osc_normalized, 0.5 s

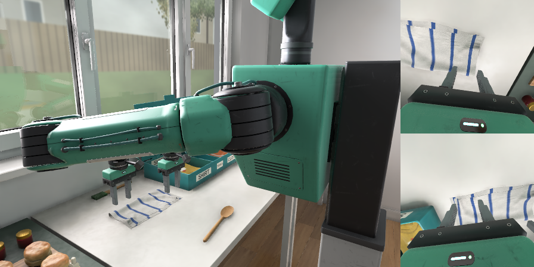R 518 -53 73, -1 0 -100, 1 100 0, 52. L 602 131 77, 0 -1 -100, 1 100 -1, 49. Base. Camera -145 709 543, 55 -80 -24, -82 -57 0

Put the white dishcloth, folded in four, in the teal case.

[-0.025, 0.260, -0.060, -0.005, 0.001, 0.002, 0.06, 0.328, -0.215, -0.023, 0.000, 0.000, 0.000, 0.06, 0.000, 0.000, 0.000]
